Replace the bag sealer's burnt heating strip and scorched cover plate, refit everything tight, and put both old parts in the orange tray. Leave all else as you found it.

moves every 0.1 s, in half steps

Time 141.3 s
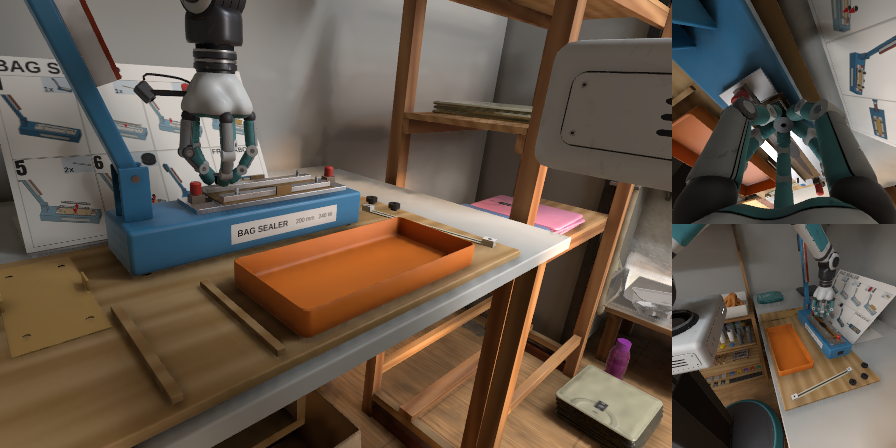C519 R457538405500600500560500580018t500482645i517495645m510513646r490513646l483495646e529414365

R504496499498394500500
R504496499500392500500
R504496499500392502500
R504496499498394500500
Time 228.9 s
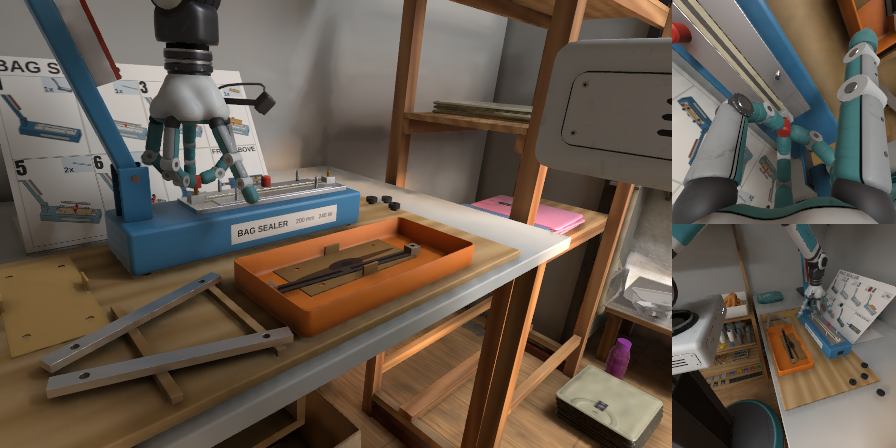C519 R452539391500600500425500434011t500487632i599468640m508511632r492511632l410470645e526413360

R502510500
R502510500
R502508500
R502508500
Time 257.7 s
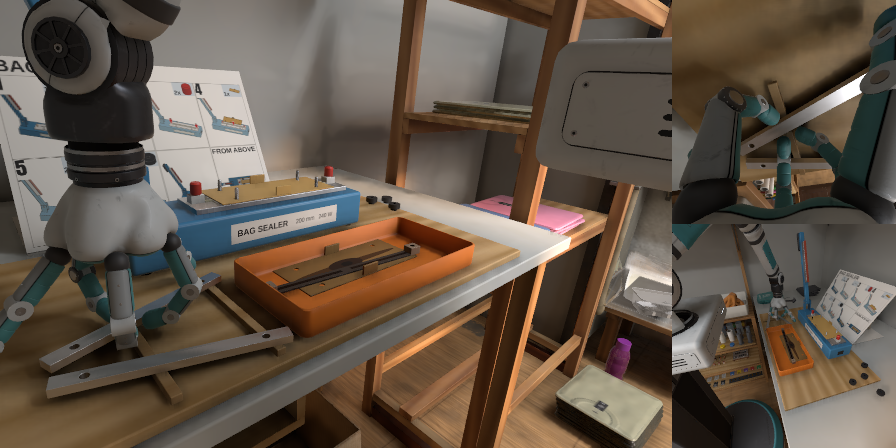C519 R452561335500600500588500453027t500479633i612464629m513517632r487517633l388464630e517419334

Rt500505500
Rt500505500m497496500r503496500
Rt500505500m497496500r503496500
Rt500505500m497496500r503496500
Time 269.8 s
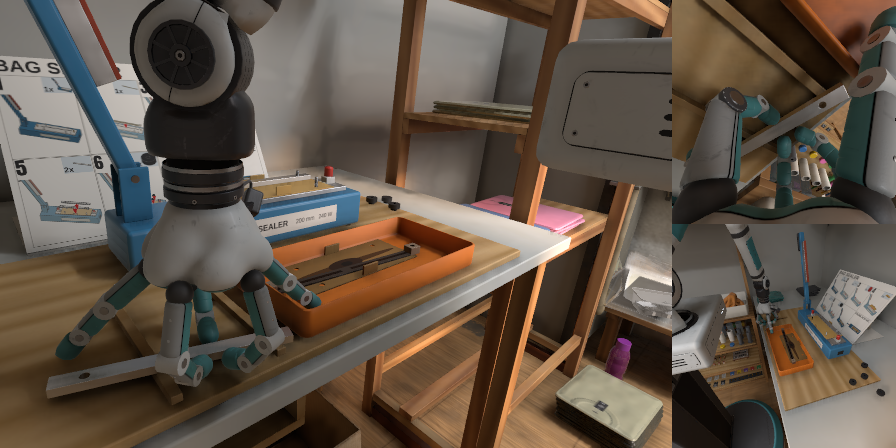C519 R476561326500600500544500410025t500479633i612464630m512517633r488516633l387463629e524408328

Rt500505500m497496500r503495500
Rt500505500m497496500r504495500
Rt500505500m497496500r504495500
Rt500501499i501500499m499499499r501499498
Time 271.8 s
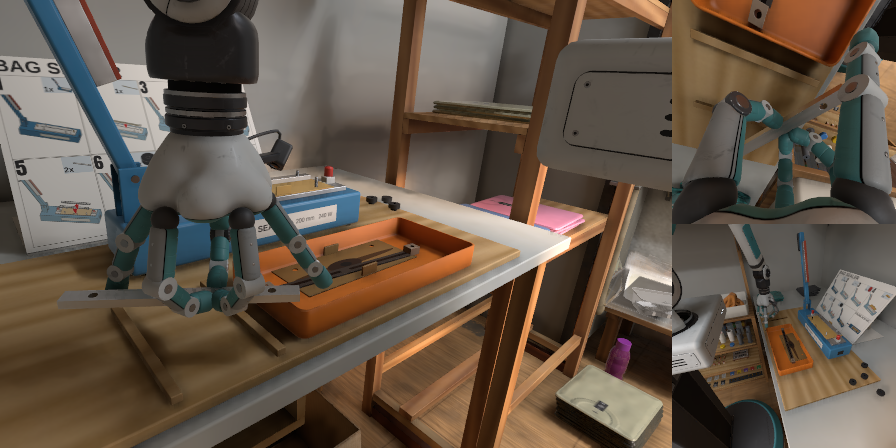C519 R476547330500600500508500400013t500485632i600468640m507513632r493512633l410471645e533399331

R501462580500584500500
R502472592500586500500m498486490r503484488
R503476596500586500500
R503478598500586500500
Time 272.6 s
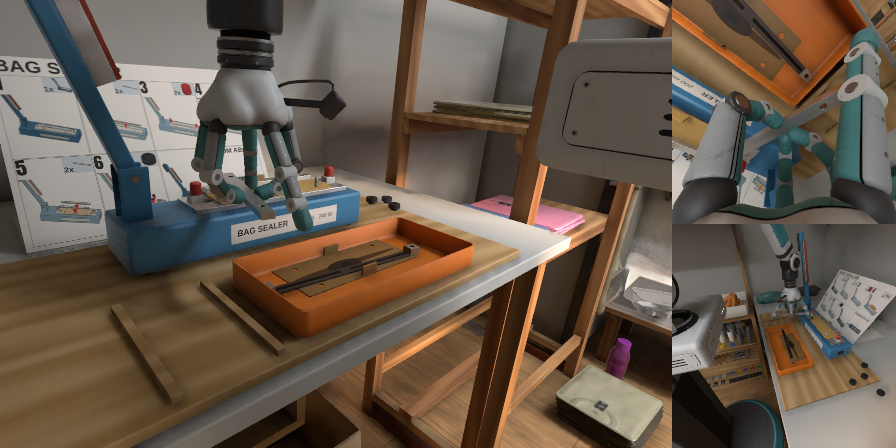C519 R475536370500600500407500463013t500485632i600468640m507513632r493512633l410471645e539397349

R503478598500586500500
R503478598502586500500
R503480596502584500500
R502492586502582500500
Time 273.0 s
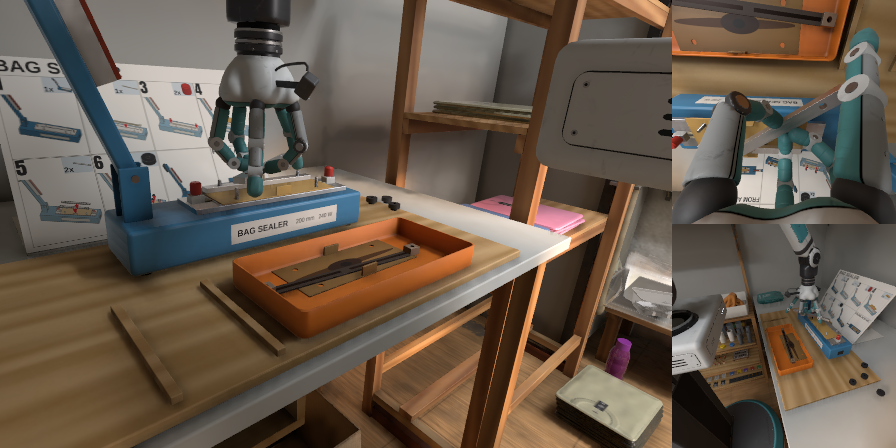C519 R475532391500600499403500526013t500485632i600468640m507512632r493512633l410471645e541398358

R503506571502580500500m500486491r501484489
R504520550502568500500
R501526531500552502500
R503524514500532502500
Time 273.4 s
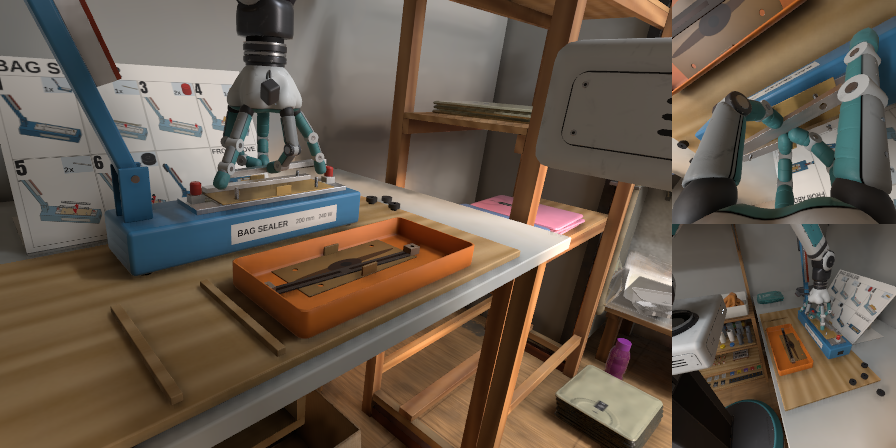C519 R475536403500600499428501569013t500484633i600468640m507512632r493512633l410471645e538403364

R503516503502516500500t500516487m501486492r500483489
R504508499502506500500
hold
hold
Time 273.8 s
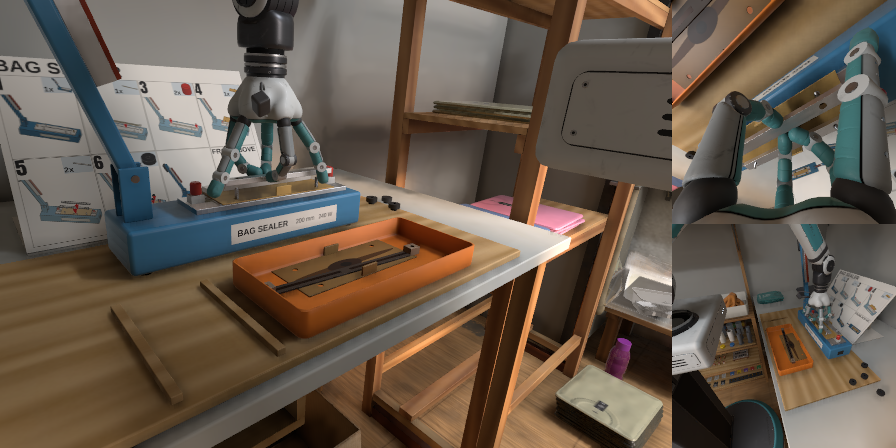C519 R475538403500600500433500574013t500484633i600468640m507512632r493512633l410471645e537404365

R502496500
hold
Rm502486492r499483489
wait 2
R502500500
R500502500
R500506500
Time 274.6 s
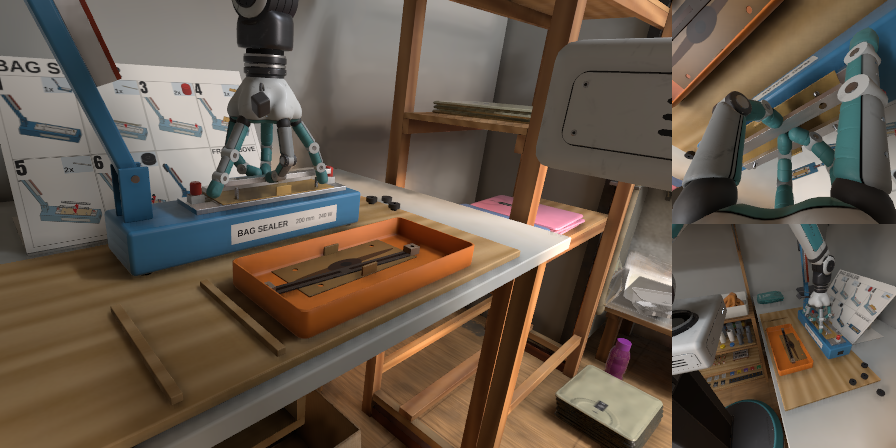C519 R475539403500600500433500574013t500484633i600468640m507512632r493512633l410471645e537405365

R502506500
R502506500t500516486m503486493r498483490
R502506500
R504508499
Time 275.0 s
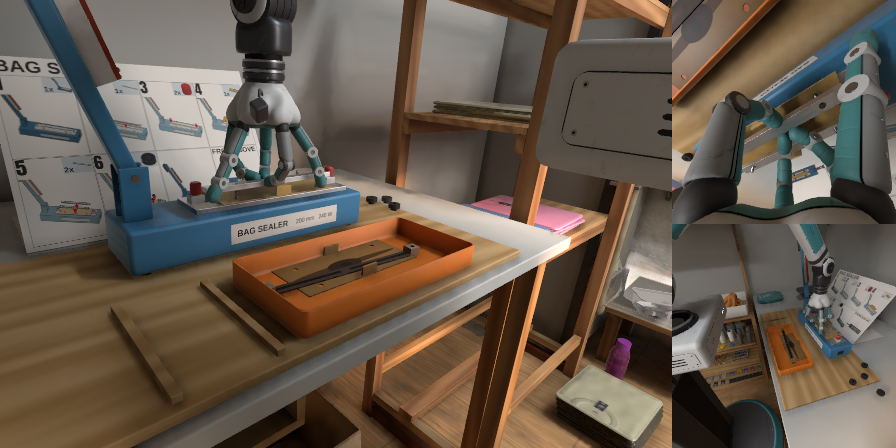C519 R474540403500600500433500574014t500484633i600468640m508512633r492512633l410471645e536406365

R504508501
R504508501
R502508500
R502508500
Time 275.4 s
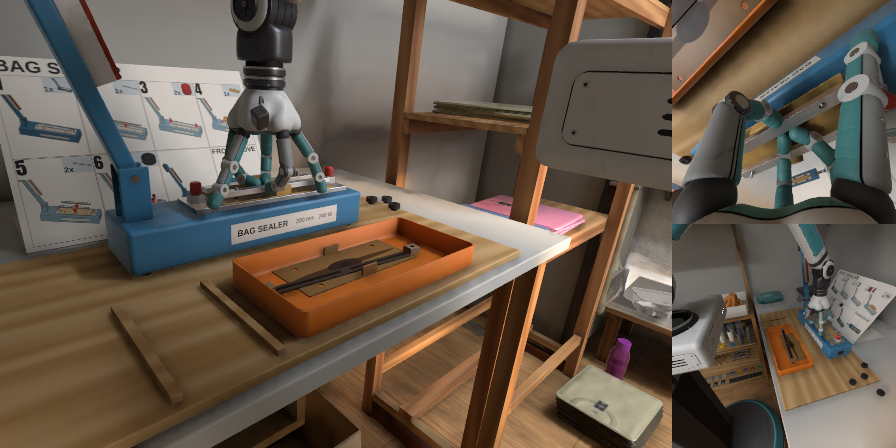C519 R474543403500600500433500574014t500484633i600468640m508512633r492512633l410471645e535407366

R502506500
R504504499
hold
hold
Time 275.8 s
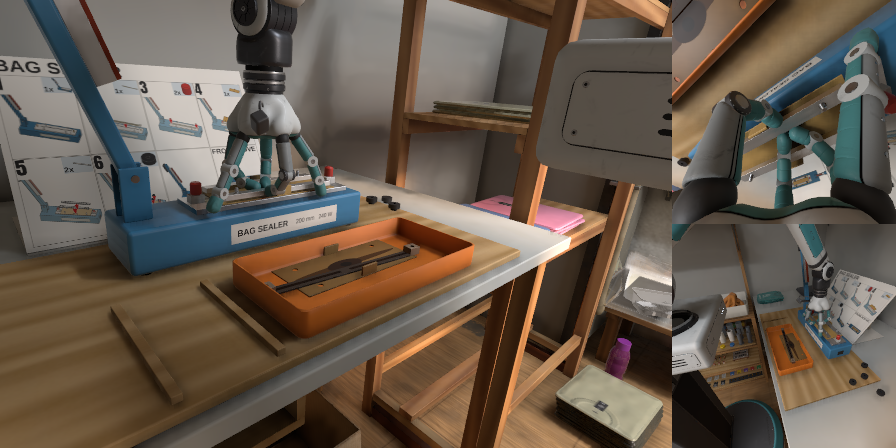C519 R474544403500600500433500574014t500484633i600468640m508512633r492512633l410471645e535407366

hold
Rt500509493m499494497r501492495
Rt500501500m500499500r500499500
Rt500499500m500501500r500501500
Rm501501500r499501500
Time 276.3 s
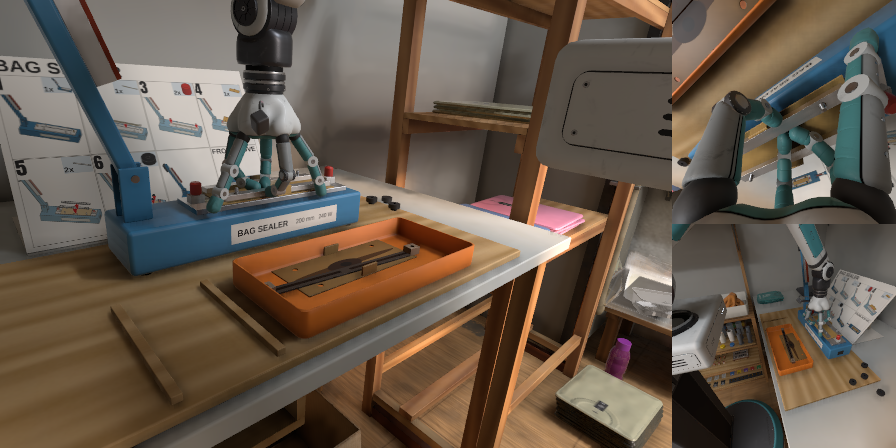C519 R474544403500600500433500574015t500483634i600468640m508512633r492512633l410471645e535407366

Rt500499500
Rt500499500m502501500r498501500
Rt500495500i501500499m504505500r496505500l498499499
Rt500493499i506498495m504505500r495506500l488496493
Rt500496499i505498496r497504500l487496492
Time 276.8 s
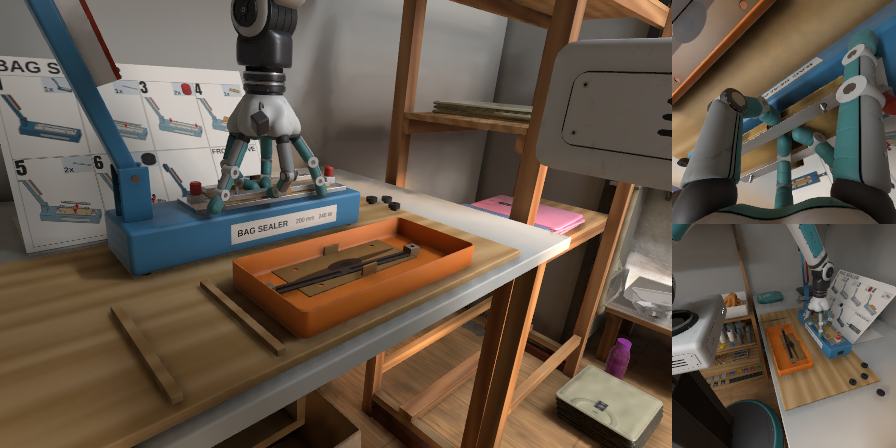C519 R475544403500600500433500574024t500478633i599468640m511516632r489516633l408470644e535408366

Rt500499499i512496490r498502500l487496492
Rt500501500l488496491
Rt500501500i508497493l491497493
Rt500501500l492497494
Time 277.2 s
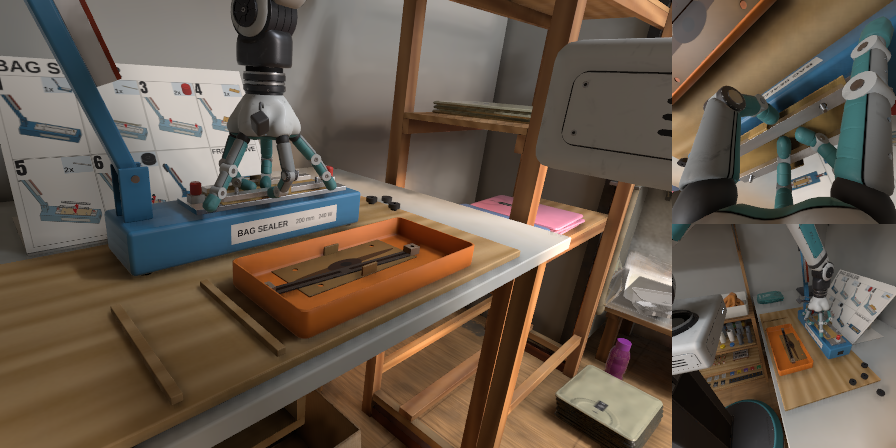C519 R475544403500600500433500574028t500477633i607466635m513518633r487518633l392465633e535408366

hold
R502492500
R502484500
R504466501l499500499
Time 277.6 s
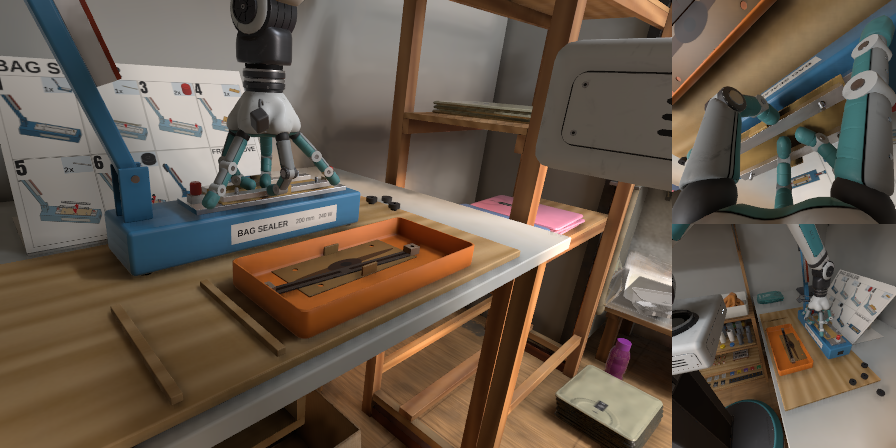C519 R474543403500600500433500574028t500478632i607465635m513518633r487518633l388464630e535407366

R505444505
R513432518498502500500
R525436537498504500500
R536452555500504500500
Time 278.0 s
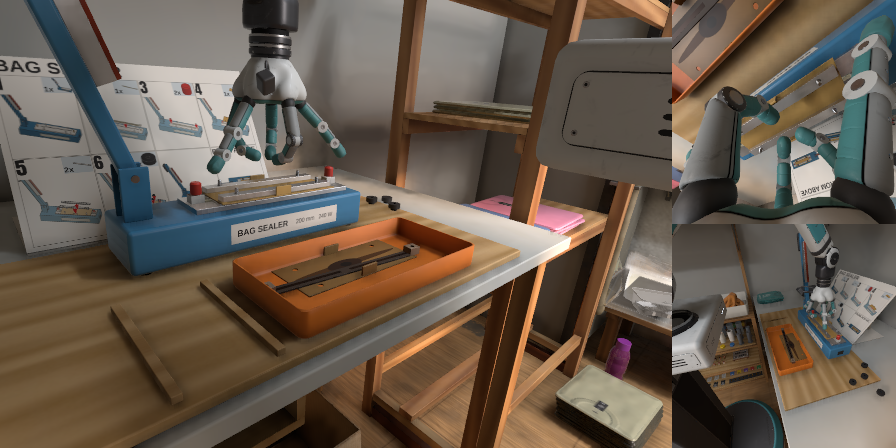C519 R477531407500600500434500575028t500478632i607465635m513518633r487518633l387464629e541401365

R541472568500506500500
R538488563500506500500
R530496546
R519496526
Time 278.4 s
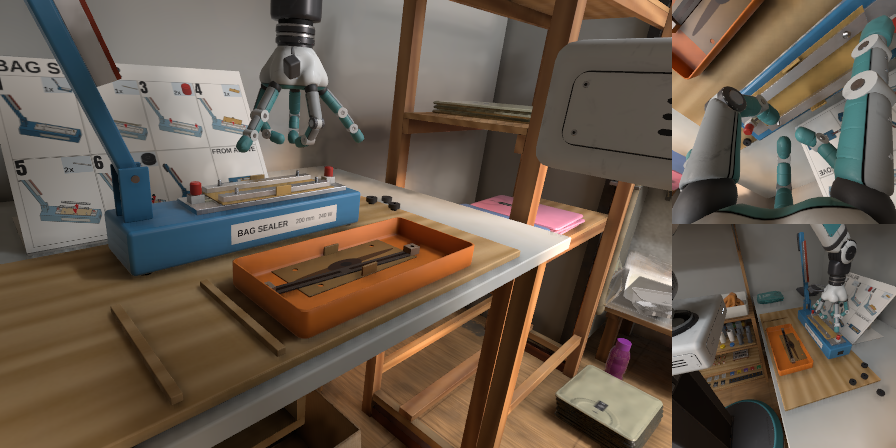C519 R484527420500600499437500577028t500478632i607465635m513518633r487518633l387464629e546400369

hold
hold
R502498500
R502498501500502500500
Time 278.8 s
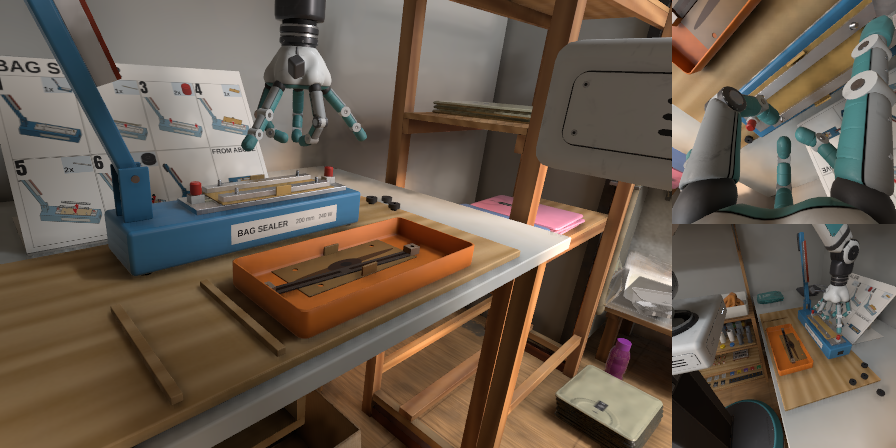C519 R485527421500600500437500577028t500478632i607465635m513518633r487518633l387464629e546400370

hold
hold
Rt500497502i503499497m502502502r499502502l501500501
Rt500483511i497501502m510514511r490514511l507502506
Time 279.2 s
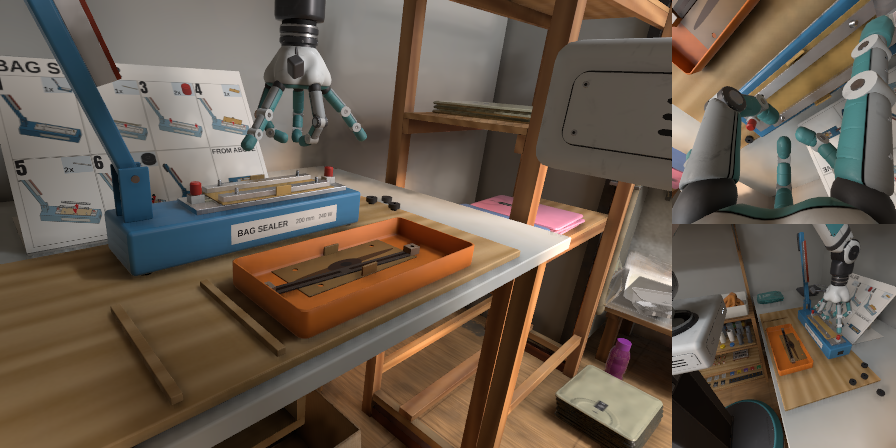C519 R485527421500600500437500578031t500476634i607465635m514519634r486519634l388464629e546401370

Rt500461517i488504508m525534517r476534517l517505513
Rt500447513i482506510m532544513r468544513l524508515
Rt500451504i485505508m529539504r471540504l521507513
Rt500467497i491503503m520527497r480527497l513504507
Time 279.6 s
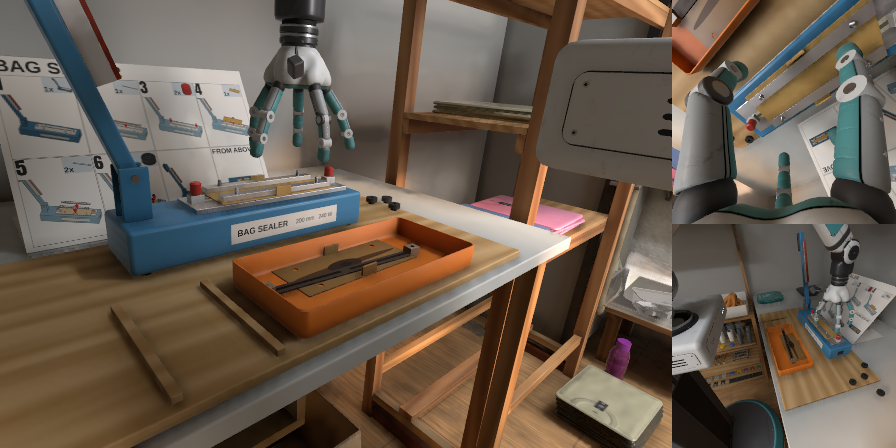C519 R485527421500600500437500578142t500420649i587472647m546564649r454564650l410471645e546401370

Rl506502503
Rm504506498
hold
R505498503t500508500i497501500m498498500r502498500l504501500
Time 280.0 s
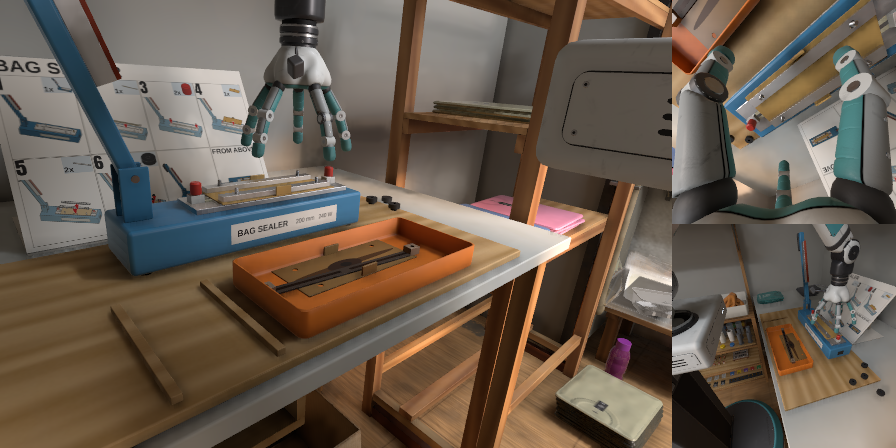C519 R485527421500600500437500578158t500410646i586472646m553573647r447573647l414472647e546401370

R509500510t500512500i493502500m496495500r504494500l507502500
R518500522500502500500t500512500i491503500m494492500r506492500l509503500
R526500539500504500500t500509500i490503500m494491500r506492499l510503500
R534500554500504500500t500506500i490503500m494491499r506492499l510503499
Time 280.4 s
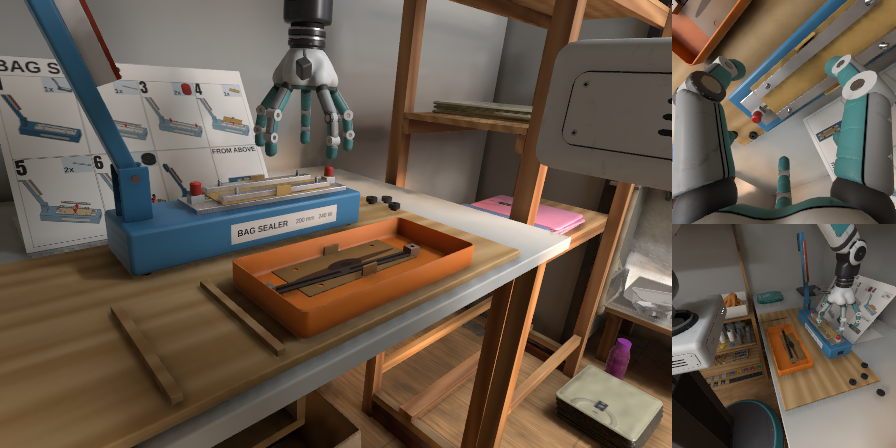C519 R488527428500600500439500579138t500424647i575476647m546563647r454563647l426476647e547401372

R540502562500504500500t500505500i489503500m494492499r506492499l510503499
R543502566500506500500t500504500i489504500m494492500r506492500l510503500
R544502570502506500500t500505500i489504500m494492500r506491500l510503500
R544502570502506500500t500506500i489504500m493491500r506491500l511504500
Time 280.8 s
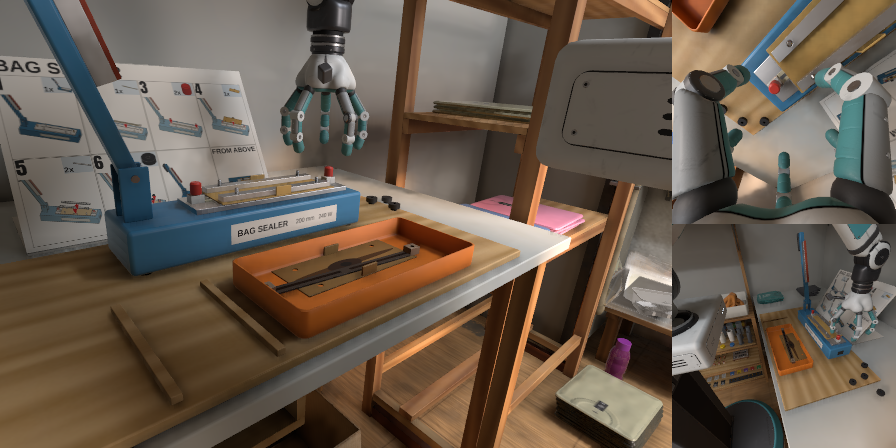C519 R497528442500600500442500581118t500430647i562480647m539553647r461553647l438479647e550404379

R542500570500506502500t500507500i489504500m493490500r507490500l511504500
R541502568500506500500t500508500i489504500m493490500r507490500l511504500
R543504566502506500500t500508500i489504500m493490500r507490500l511504500
R539514558t500508500i489503500m493491500r507490500l511504500
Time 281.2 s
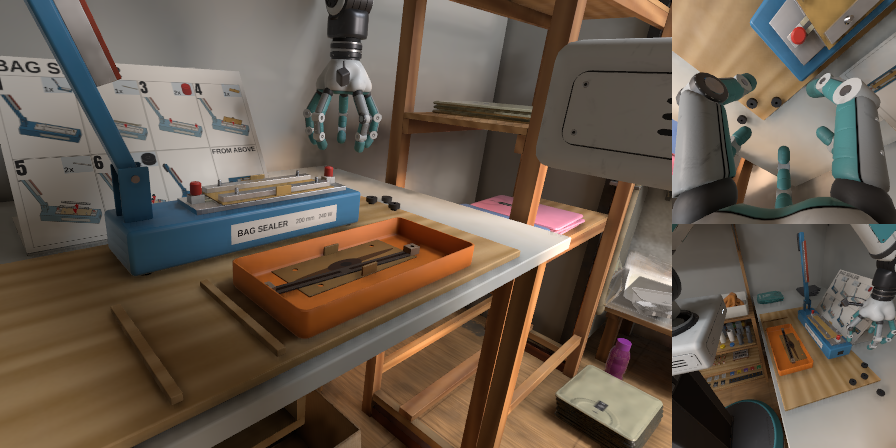C519 R505529457500600500445500584093t500440647i549484647m530542647r469542647l451484647e553409387

R530524548500504500500t500508500i488503500m493491500r507490500l511504500
R522542532t500509500i488503500m493490500r507490500l511504500
R513558518t500510500i488504500m493490500r507490500l512504500
R506564507t500511500i489504500m493490500r507490500l512503500
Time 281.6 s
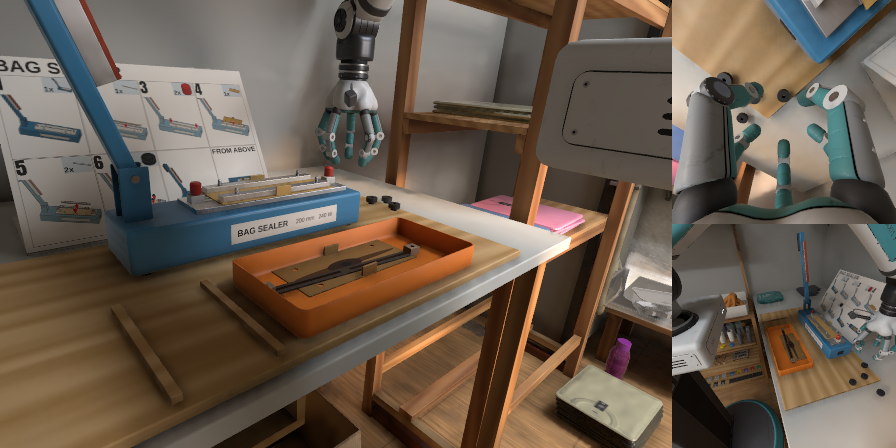C519 R508540463500600499446501584068t500451647i536488647m522531647r477531647l464489647e553416393

R502560501t500511500i489504500m493490500r507490500l512503500
R502546500t500511500i494502500m496494500r505494500l507502500
R504530499t500511500i494502500m497495500r504496500l505502500
R503514497t500511500m498497500r503497500l504502500
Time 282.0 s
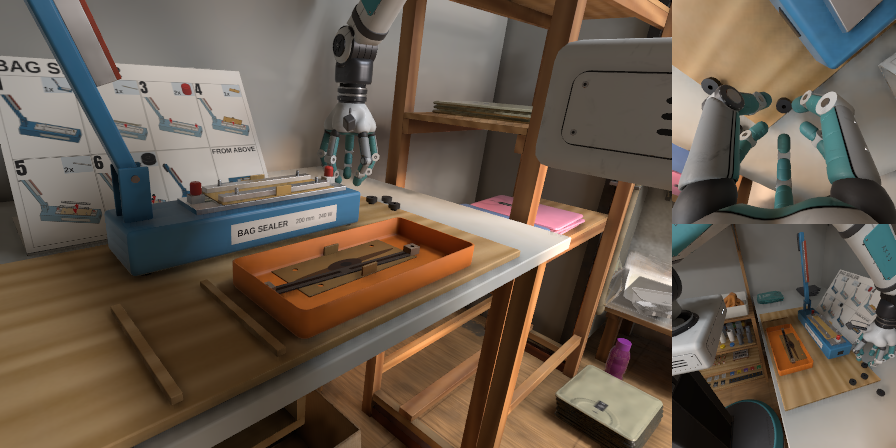C519 R509549463500600499446501584046t500465647i527491647m517523647r483523647l473491647e551422396

R501504498t500511500l503501500
Rt500506498i490503496m493491496r506491496l510503496
Rt500501500i499500500m499499500r500499500l501500500
Rt500501500i499500500m499499500r500499500l501500500
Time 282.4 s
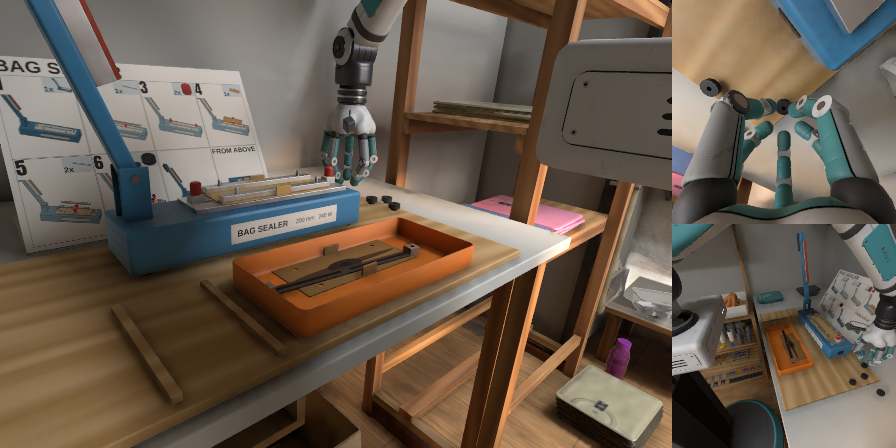C519 R508549463500600500446501584033t500472646i522493646m513518646r487518646l478493645e551422396

Rt500502501i504499502m502503502r497503502l496499502
hold
Ri502500500r499502500
Rm501501500
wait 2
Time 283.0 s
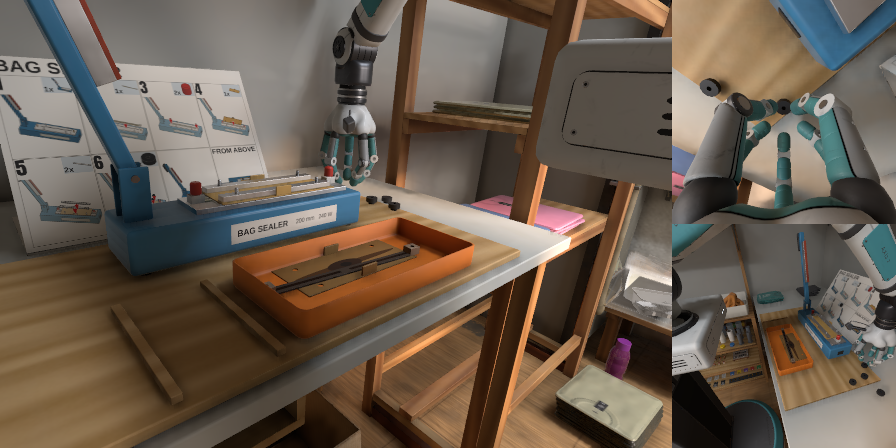C519 R508549463500600500446500584036t500474647i525492647m515521647r485521646l475492647e551422396

R502508500
R502522500
R502536500500500502500
R504542499t500502500i498500500m499498500r501499500l502501500
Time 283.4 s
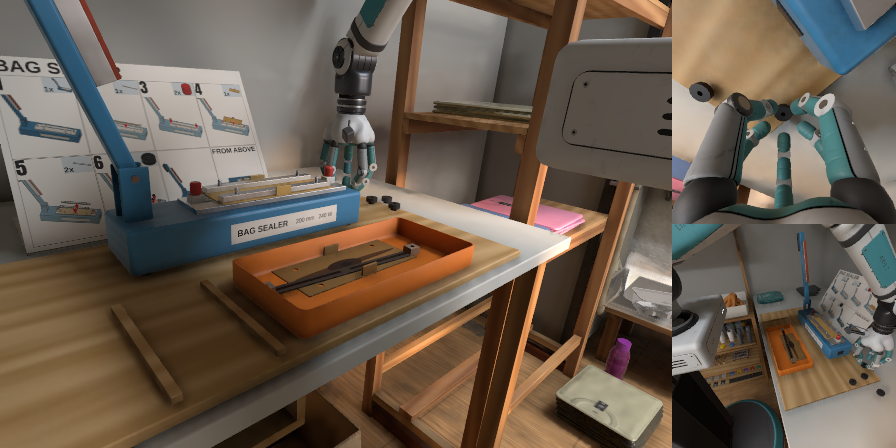C519 R508555463500600500446500584036t500474647i525492647m515521647r485521646l475492647e550425398

R504536499t500506500i495501500m497496500r503496500l505502500
R502524500i492502500m497496500r505493500
R502510500t500506500i495502500m496496500r503496500l506502500
Rt500505500i495502500m496495500r503496500l506502500
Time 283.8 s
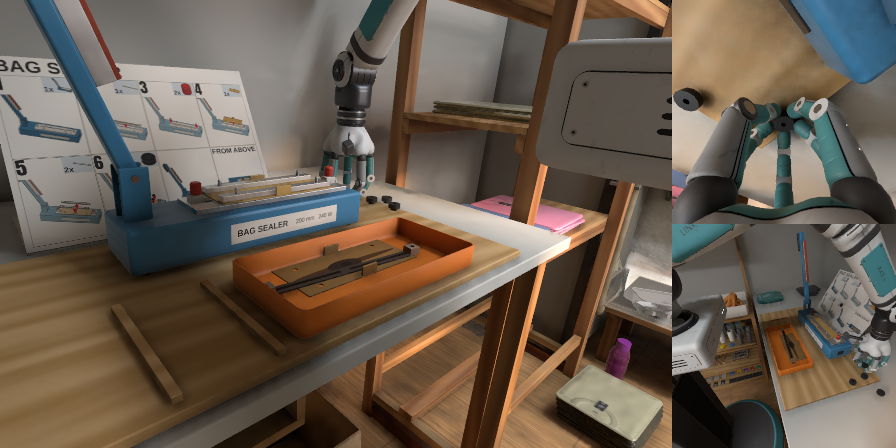C519 R509559464500600500446500584024t500481647i519494647m512517647r488516647l480494647e549428399

Rt500502499i498501499m499498499r501499499l503500499
Rt500505497i492502496m496494496r505493496l508502495
Rt500509495i487504493m493489493r508489493l513504492
Rt500511494i485505491m491488491r509487492l515505491
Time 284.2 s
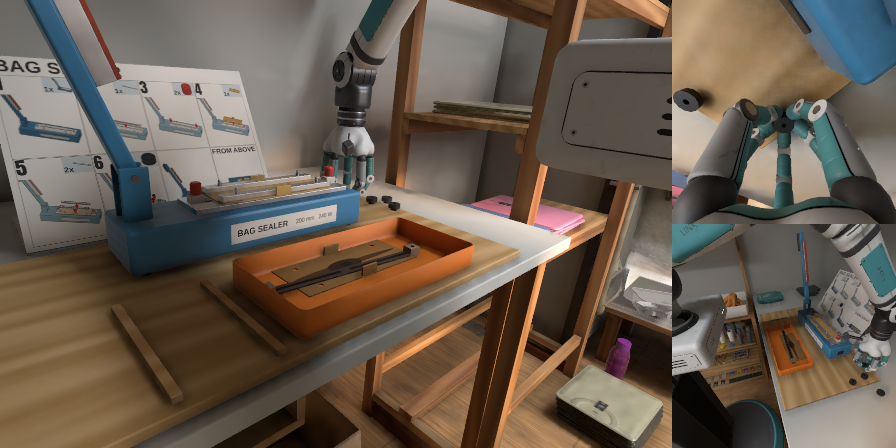C519 R508560464500600500446500584019t500483646i517495646m511514646r490514646l483494646e549428399

Rt500510495i486504492m491489492r508489493l514505493
hold
Rm491490493
R502490500
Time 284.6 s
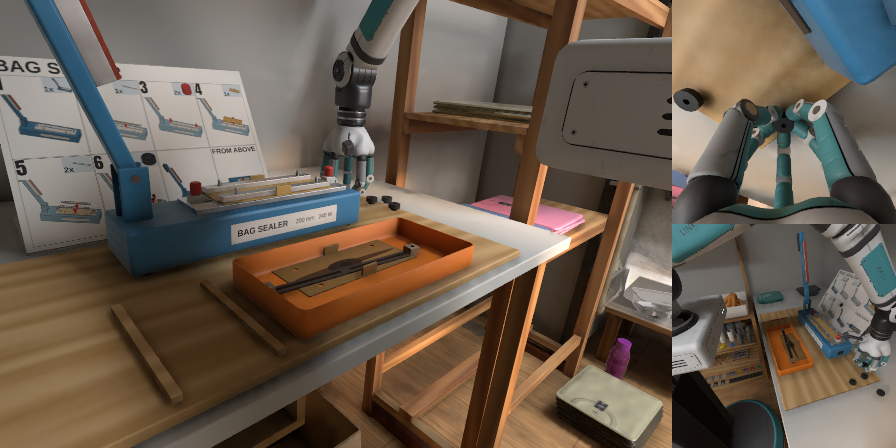C519 R508559464499600500446500584018t500483646i517495646m511514645r490514646l483494646e549428399

R502478500502494500500
R501460498502478500500
R501442498500460500500
R502424500498436500500
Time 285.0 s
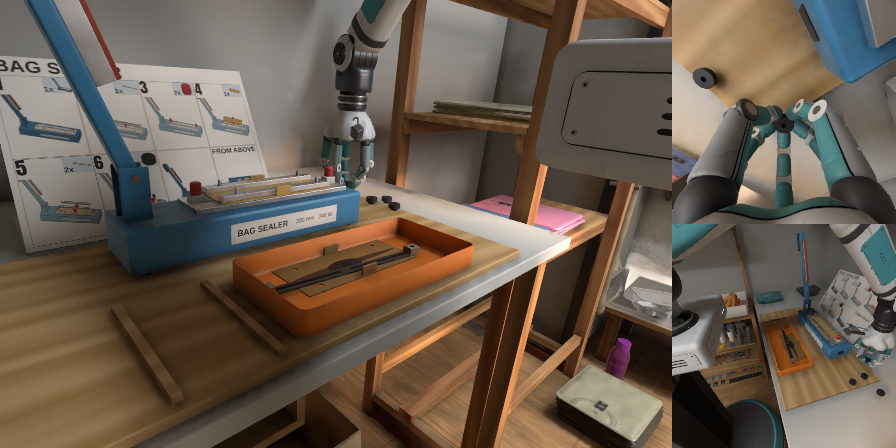C519 R508550463500600500430499571018t500483646i517495646m511514645r490514646l483494646e550423397

R501414498500416500500
R496418484500404500500
R491430471500398500500
R484452452500394498500
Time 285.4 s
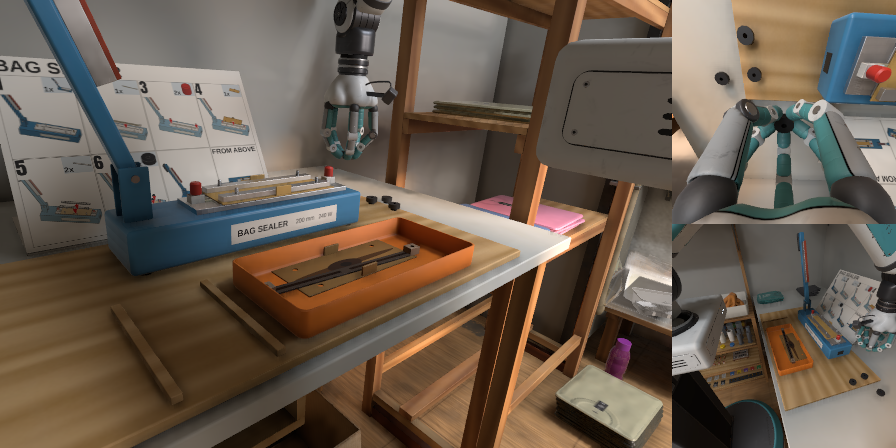C519 R507534460499600500400499507018t500483646i517495646m511514645r490514646l483494646e553413391

R480470433500394498500
R474484418498394500500
R470490413498394500500
R470494411500394500500
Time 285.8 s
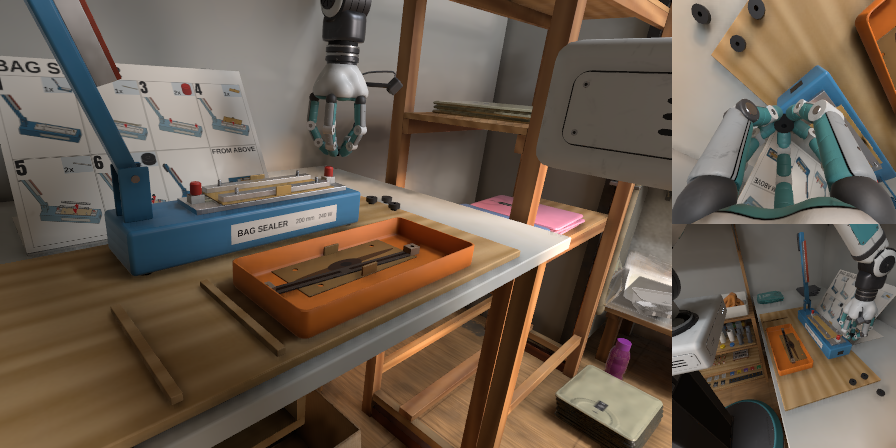C519 R501531442500600500424500435018t500483646i517495646m511514645r490514646l483494646e552405382

R470496411500394500500i486502493r509489493l514505492
R472498412498394500500
R476504419498398500500
R480510437500414500500
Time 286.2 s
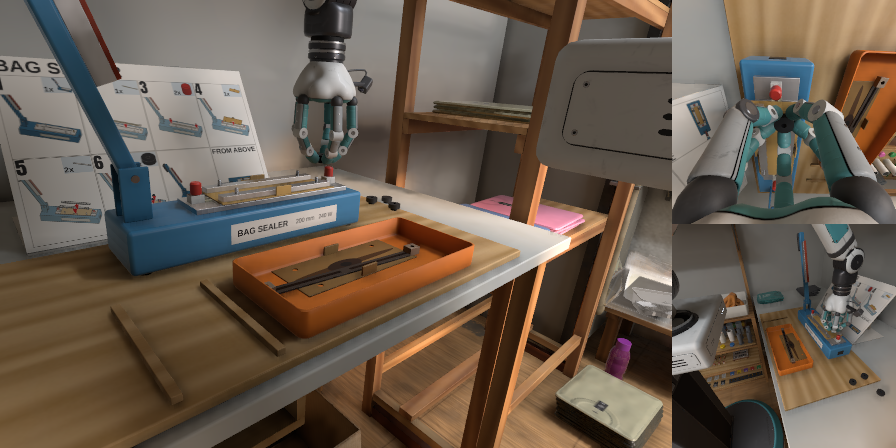C519 R495532424501600500490500400018t500483646i516494646m511514645r490514646l483494646e549400373

R487514456500432500500
R494514475498454500500m491491494
R500512490498474500500
R501506498
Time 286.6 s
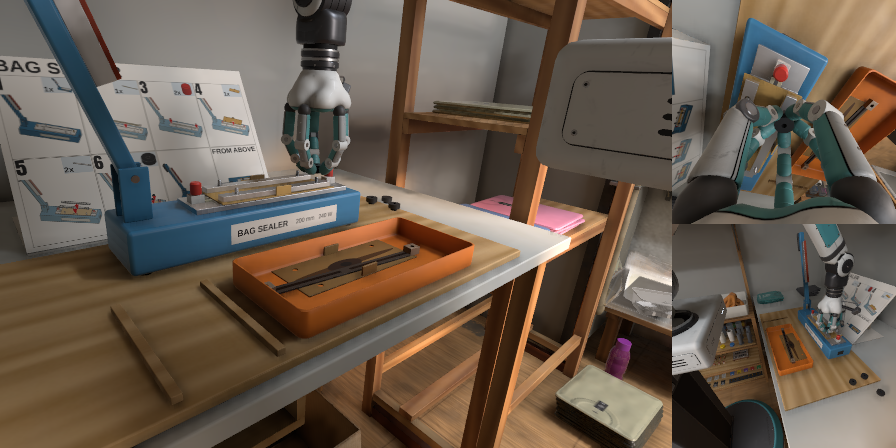C519 R493535419501600500520499402019t500483646i516494646m511514646r490514646l483495646e547400371

hold
hold
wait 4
R504500499
R506504499500500502500
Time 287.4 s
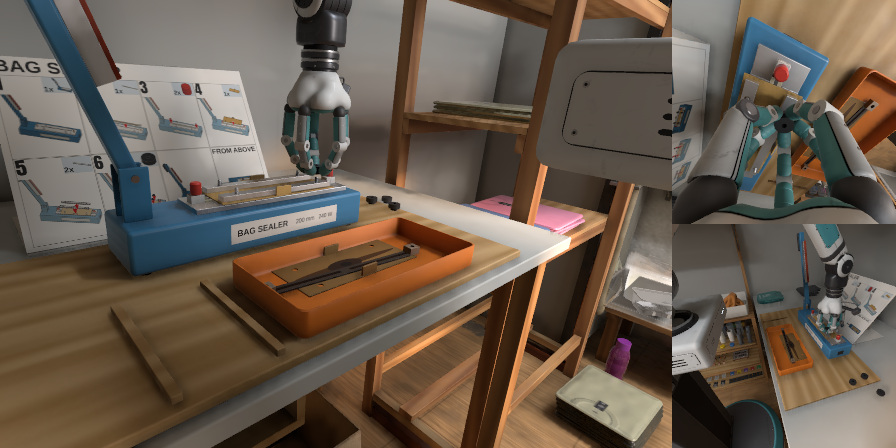C519 R494535419501600500520499402019t500483646i516494646m511514646r490514646l483495646e547401371

R506506499500490502500
R504506499500476502500
R504506499500466500500
R504504499500462500500
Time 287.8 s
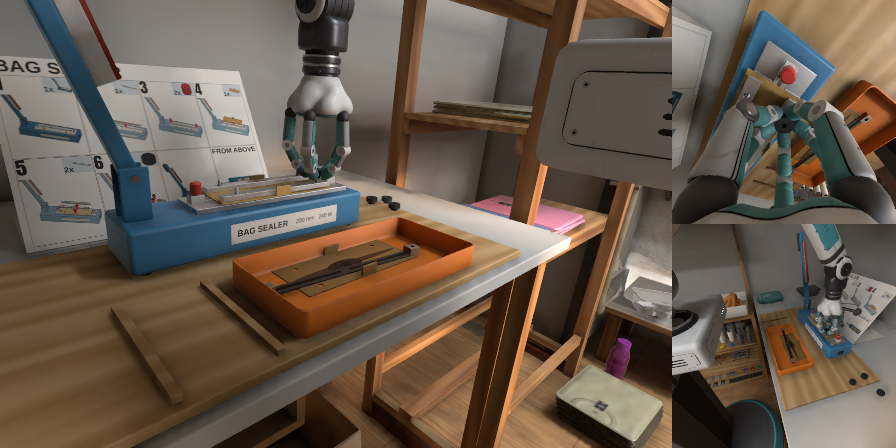C519 R494537419500600500537500407019t500483646i517494646m511514646r490514646l483495646e547401372

R502504500500462500500
R502504500500464500500
R502504500500472500500
R502500500500486502500i485503492r508488492l513505492
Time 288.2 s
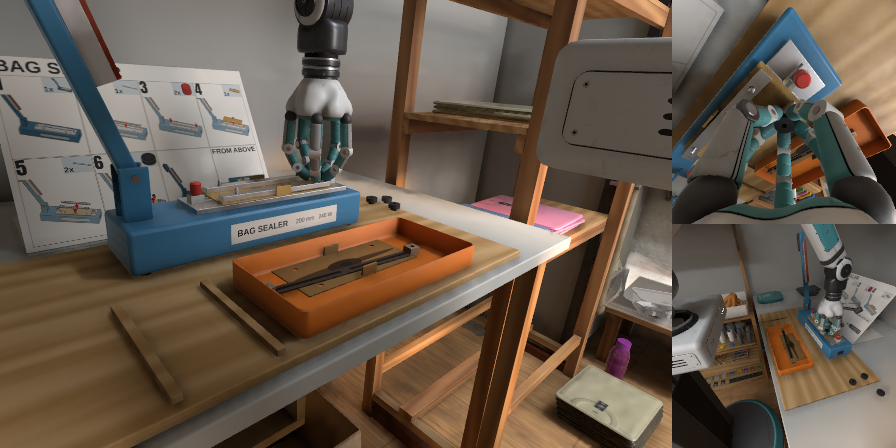C519 R494538419500600500558500418018t500483646i517495646m510515646r490514646l483494646e546402372

hold
R502500500500500500500
hold
hold
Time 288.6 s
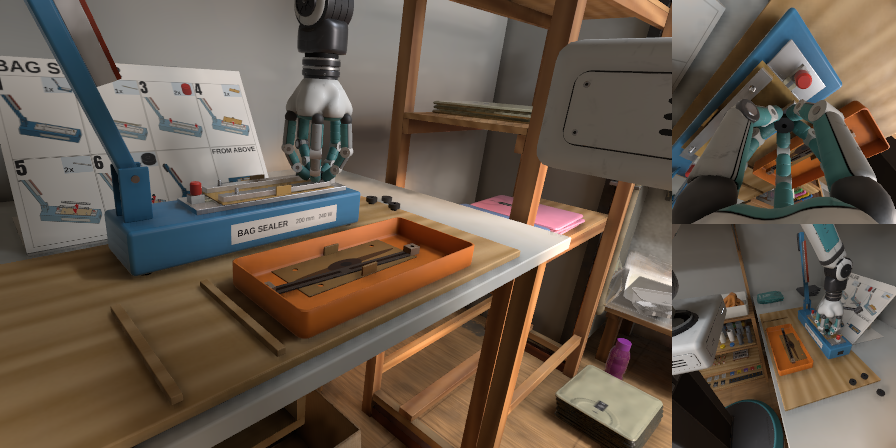C519 R494538419500600500558500419018t500483646i517495646m510515646r489513646l483494646e546402372

R502500500500544500500
R502500500500588500500i485501492r510490493l513506493
R502500500500606500500
R502500500500610500500
